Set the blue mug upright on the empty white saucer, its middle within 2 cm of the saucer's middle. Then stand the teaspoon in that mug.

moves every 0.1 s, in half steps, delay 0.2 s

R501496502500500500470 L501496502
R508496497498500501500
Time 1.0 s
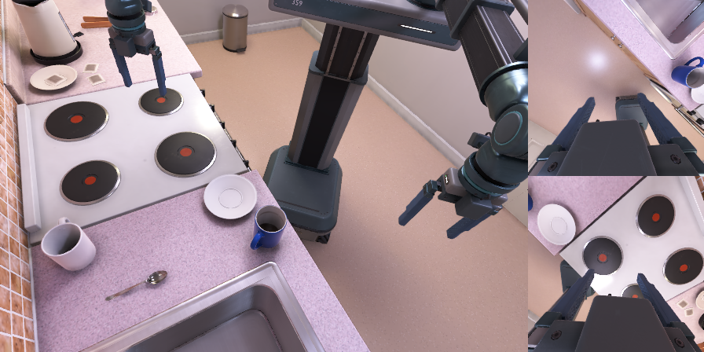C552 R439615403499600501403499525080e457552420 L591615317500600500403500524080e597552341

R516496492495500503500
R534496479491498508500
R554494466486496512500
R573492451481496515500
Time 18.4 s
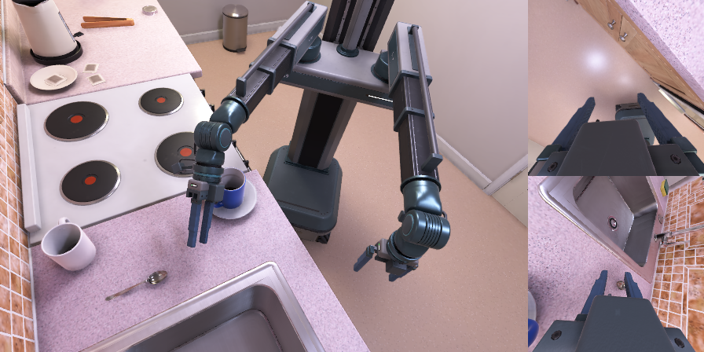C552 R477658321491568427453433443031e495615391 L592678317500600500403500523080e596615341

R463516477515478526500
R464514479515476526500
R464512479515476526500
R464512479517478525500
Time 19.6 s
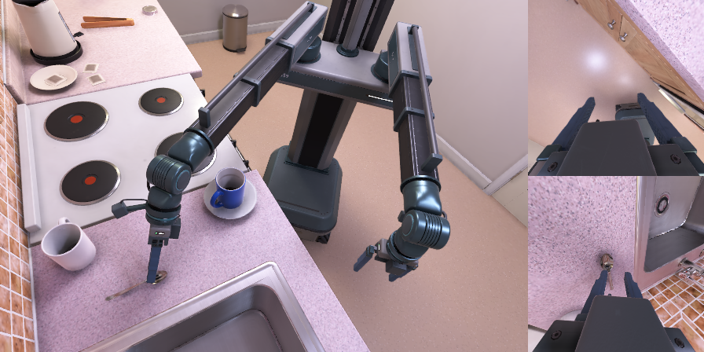C552 R453668307480584449526454415031e477615362 L592678317500600500403500523080e596615341

R463502481519478524500
R463500481519476524500
R462500480520476523500
R462498480520478523500
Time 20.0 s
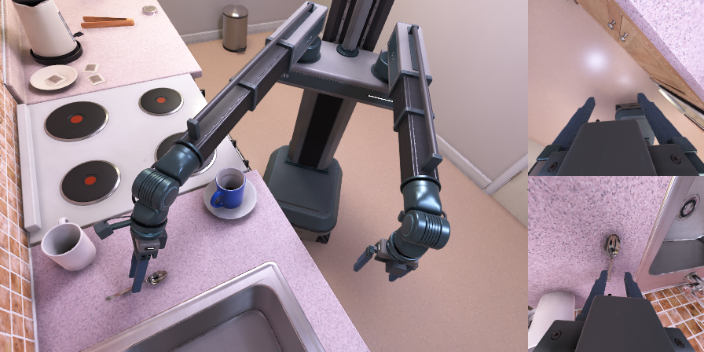C552 R444670302473586456547472416031e473615353 L592678317500600500403500523080e596615341

R466498482518480519500
R474496486516484516500
R479494490512488514500
R487494492508492509500
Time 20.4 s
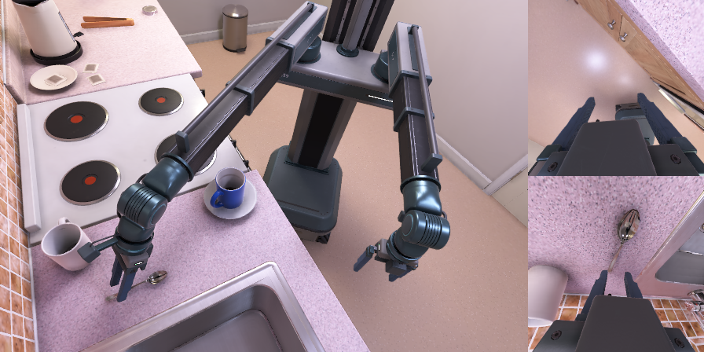C552 R437670298467587464563492423031e469615344 L592678317500600500403500523080e596615341

R493494497505494504500
hold
R499494503500500500500
hold
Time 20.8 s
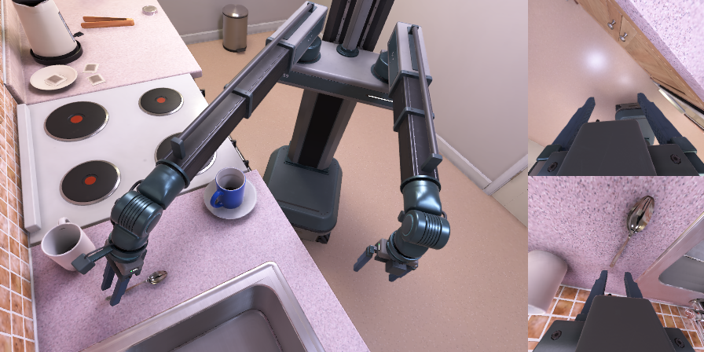C552 R434670296464587467568500427031e468615339 L592678317500600500403500523080e596615341

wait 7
R501496502 L501498502
R501498502 L501500502
R501500502 L501500502
R501500502 L501502502
R501500502 L501502502
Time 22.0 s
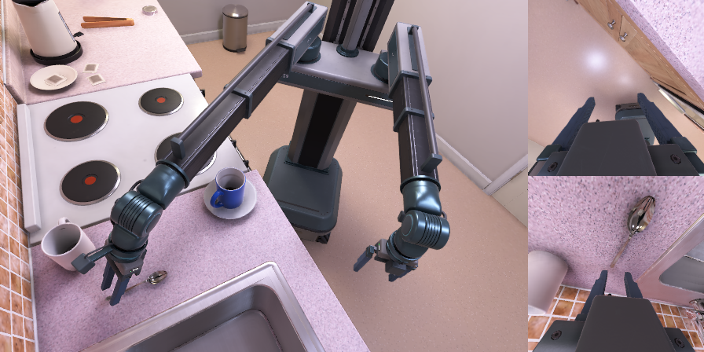C552 R434671296464587467568500426031e468616340 L592679317500600500403500524080e597616341

R501502502 L501504502
R501502502 L501504502
R501504502 L501506502
R501504502 L501506502
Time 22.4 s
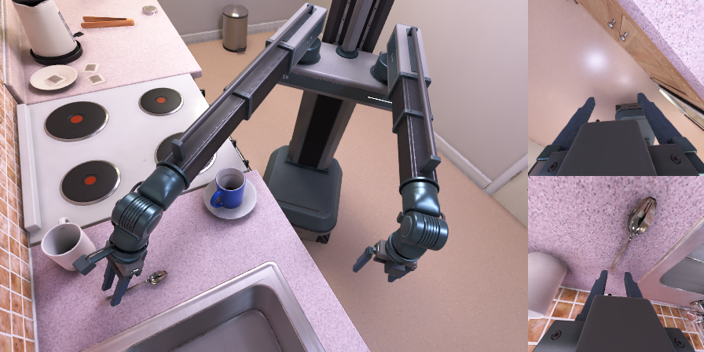C552 R434672296464587467568500426031e468617340 L592680317500600500403500523080e597617341

R501504502 L501506502
R501504502 L501506502
R501504502 L501506502
R500506500 L499506503
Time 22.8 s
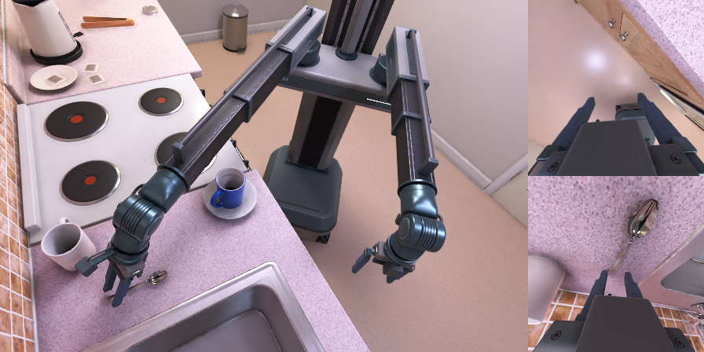C552 R434674296464587467568500426031e468619340 L592682317500600500403500523080e597619341

R500504500 L499506503
R501504502 L500506500
R501504502 L501506502
R501504502 L501504502
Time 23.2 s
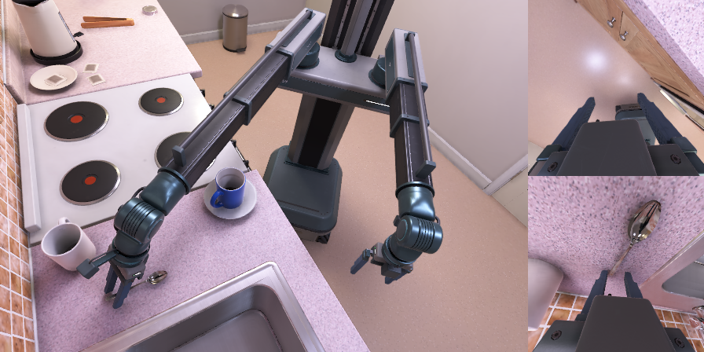C552 R434676296464587467568500426031e468621339 L592684317500600500403500523080e596621342

R501502502 L501504502
R501496502e499498498 L500494500e499498498
hold
hold
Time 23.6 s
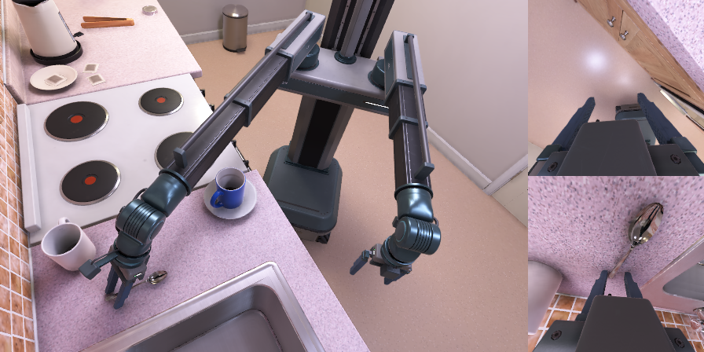C552 R434677296463587466568500426031e468623339 L592686317500600500403500523080e596623341

hold
hold
R501496502500500500469
hold
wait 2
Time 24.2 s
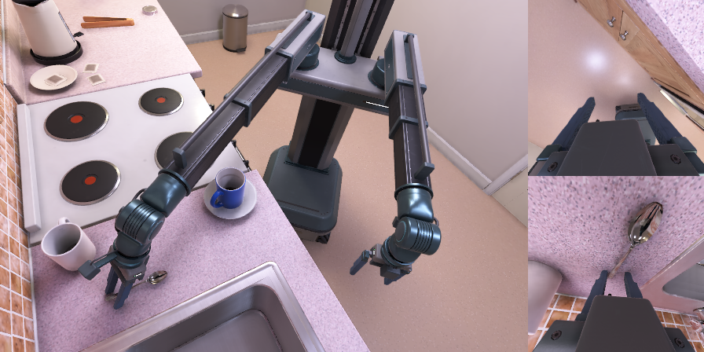C552 R434677296464587467568500426031e468622339 L592685317500600500403500523080e596622341

hold
hold
hold
hold
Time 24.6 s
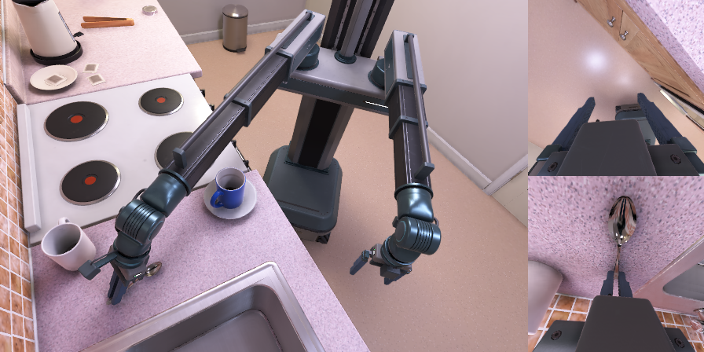C552 R434677296464587467568500426008e468622339 L592685317500600500403500524080e596622341

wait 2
R501492502 L501494502
R501480502e500486500 L501482502e499486498
R501464502e499470498 L501466502e499470498
R499456503e499462498 L501458502e499462498
R499460503e499466498 L501462502e499466498
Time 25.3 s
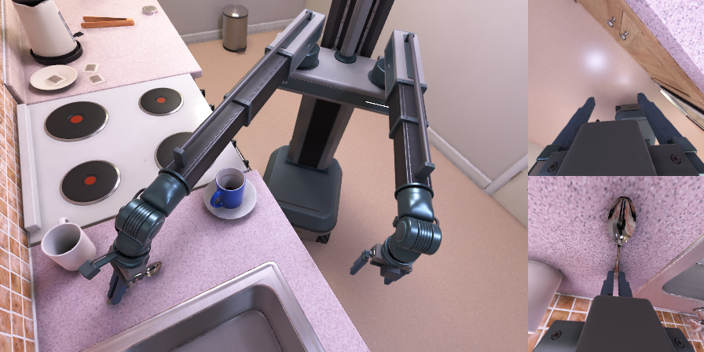C552 R434676296464587467568500426008e468621339 L592684317500600500403500523080e597621341

R501476502e499482498 L501478502e499482498
hold
hold
hold
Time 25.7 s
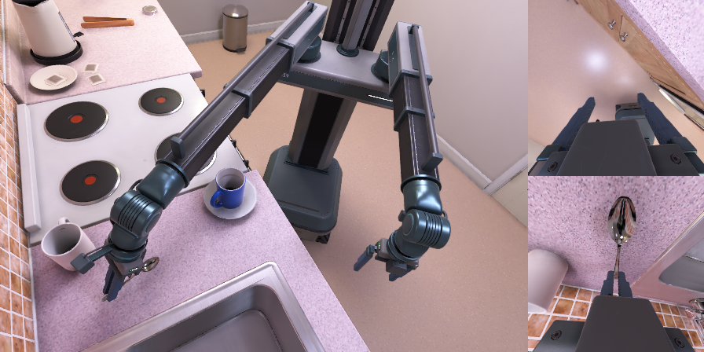C552 R434670296464587467568500426008e468615339 L592678317500600500403500523080e597615341

hold
R507490507497500502500
R515484514495502506500
R530476526490504514500
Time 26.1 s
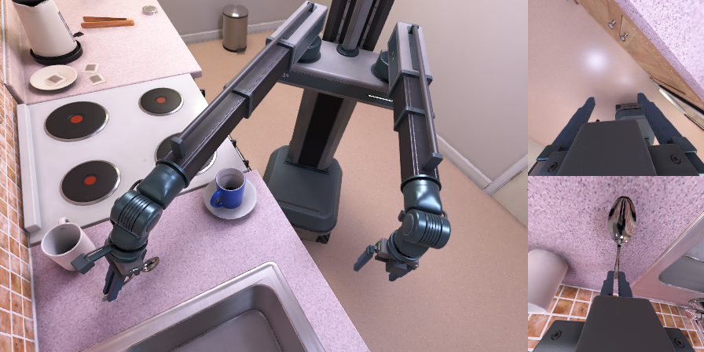C552 R434670296464587467568500426008e468615339 L592678317500600500403500523080e597615341

R542466534487504521500
R555454545484506526500
R559444552479508529500
R563438554477508530500
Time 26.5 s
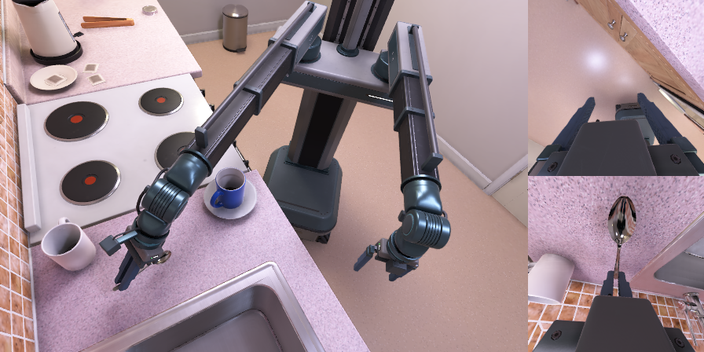C552 R441665302453579461566502425008e478615347 L592678317500600500403500523080e597615341

R566434554480508531500
R566432554480508531500
R563430554479508529500
R562428555479506529500
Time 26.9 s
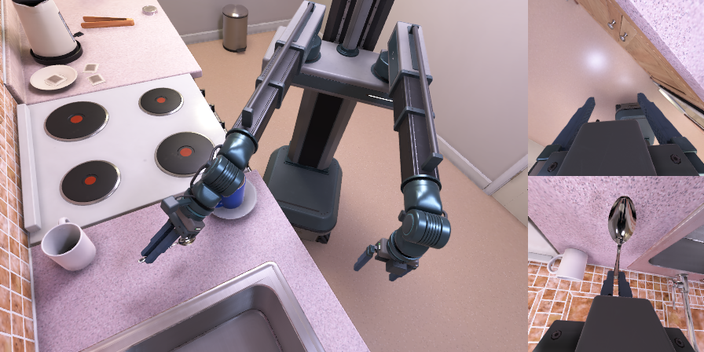C552 R455653313435560453561504421008e500615364 L592678317500600500403500523080e597615341

R562426555480506531500
R559424559480508531500
R554424562480508528500
R549426568480508528500
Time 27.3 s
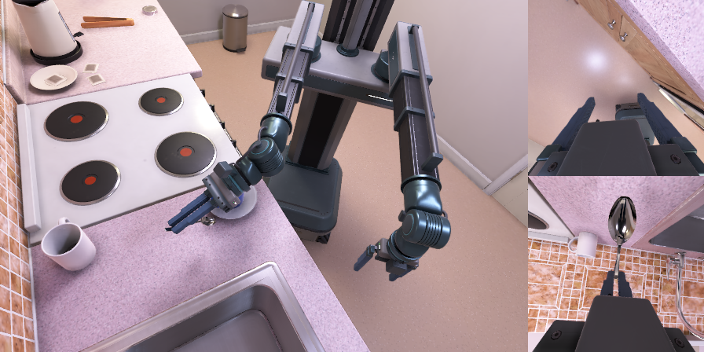C552 R468638325422537449556504417008e520615379 L592678317500600500403500523080e597615341

R543426575482506527500
R540428580482506527500
R536432582482506524500
R531440578485506520500
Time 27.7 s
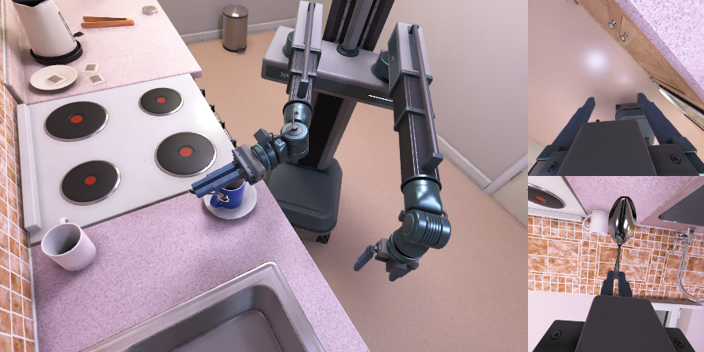C552 R478624339415513449552503414008e534615394 L592678317500600500403500524080e597615341

R525446572486506519500
R520454561490504517500
R515464548492502513500
R508476533494502509500
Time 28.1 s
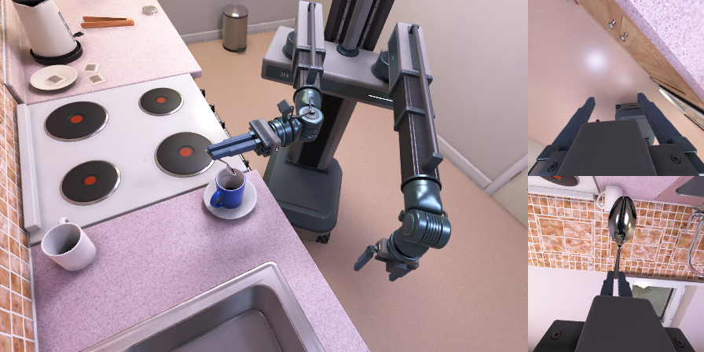C552 R485612355412495452548501412008e541615409 L592678317500600500403500523080e597615341

R505484521
hold
hold
hold
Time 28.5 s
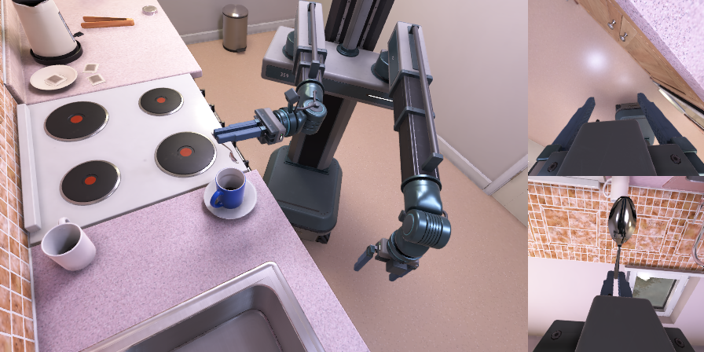C552 R486608361412489453547500412008e543615415 L592678317500600500403500523080e597615341

hold
hold
hold
R499498503
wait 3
R502504503e501506497 L499502503e499506498
R502514503e501518497 L499514503e499518498
R499528503e501532497 L498530501e499532498
R498542501e501542497 L500542500e499542498
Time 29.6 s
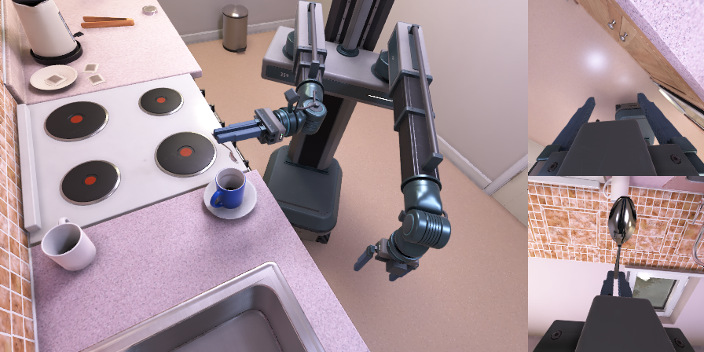C552 R486609361412489453547500412008e543615415 L592678317500600500403500523080e597615341

R501552502e501546497 L501552502e500546500
R501554502e502546499 L501554502e500546500
R499550503e501544497 L501554502e500544500
R499548503e501544497 L501556502e500544500
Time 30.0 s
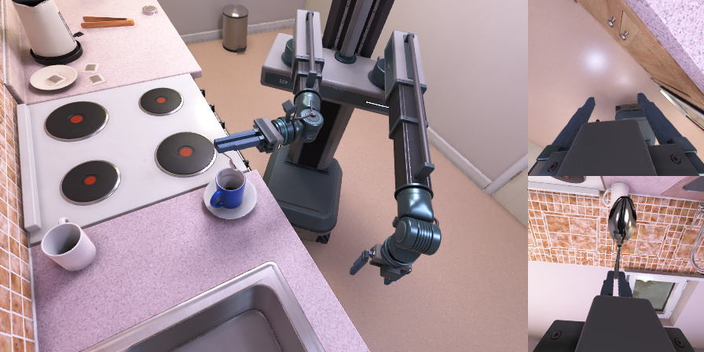C552 R486617361412490453547500412008e543624415 L592687317500600500403500523080e596624341

R501546502e501544497 L499554503e500544500
R501546502e501544497 L499554503e499544498
R499546503e501544497 L500554500e499544498
R499546503e501544497 L500554500e499544498
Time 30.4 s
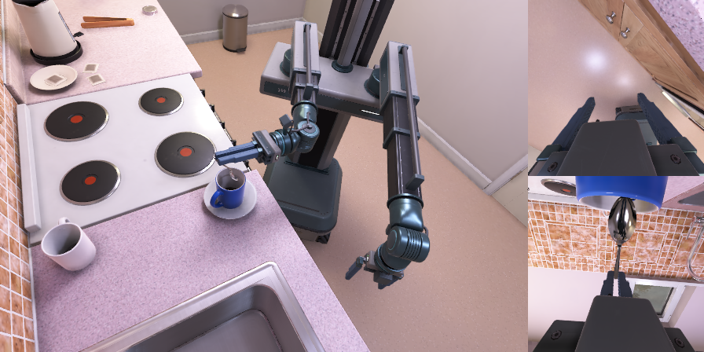C552 R486628361412490453547500412008e543634415 L592697317500600500403500523080e596634341

R501546502e501544497 L501554502e500544500
R501546502e501544497 L499554503e500544500
R501542502e501544497 L501550502e500544500
R499534503e501544497 L501542502e500544500
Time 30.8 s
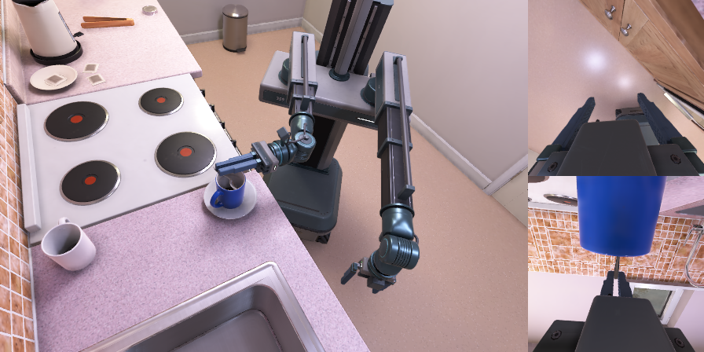C552 R486638361412490453547500412008e543644415 L592707317500600500403500523080e596644341

R499520503e501530497 L501526502e500530500
hold
hold
hold
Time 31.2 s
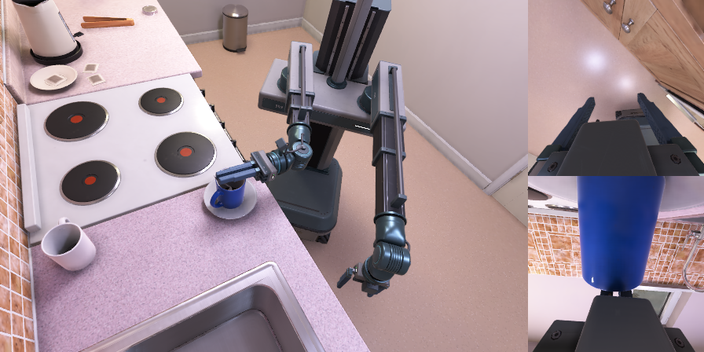C552 R486646361412489453547500412008e543652415 L592715317500600500403500524080e597652341

hold
R501498502500500500524
hold
hold
hold
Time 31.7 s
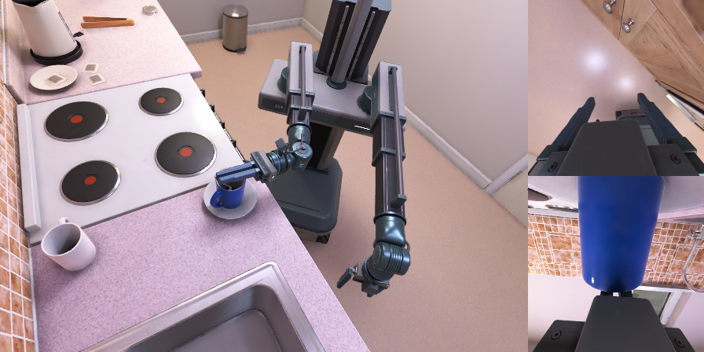C552 R487646361412489453547500412008e543652415 L592715317500600500403500523080e597652341

hold
hold
hold
R505496504
R513494508498500501500
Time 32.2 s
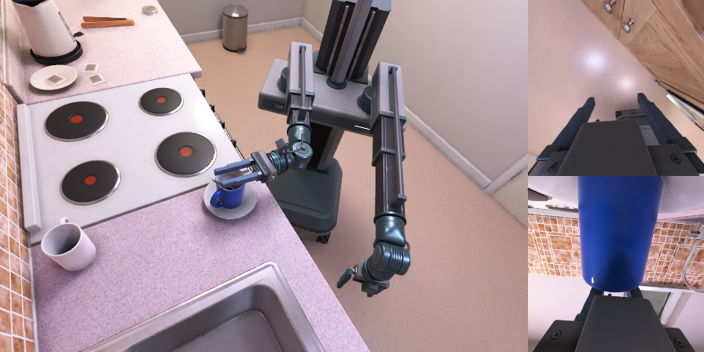C552 R487646361412489453547500412032e543652415 L592715317500600500403500523080e597652341

R526488516498500504500
R541484525496498505500
R557480534496498508500
R569478538496498508500
